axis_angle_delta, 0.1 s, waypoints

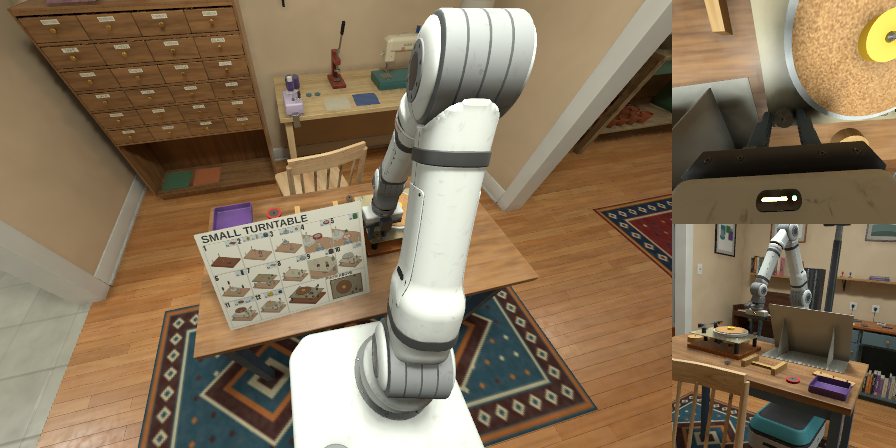R 438 -80 903, 1 0 -100, 5 -100 0, 35. Base. Head -11 51. Camera -2 136 1546, 61 -11 -78, -18 -98 0

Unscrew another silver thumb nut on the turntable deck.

position: 0.0 -0.1 0.0; rotation: 0.00 0.00 -1.00 25.3; gripper: 1.7
base: 0.0 0.0 0.0
head: 0.2 0.0
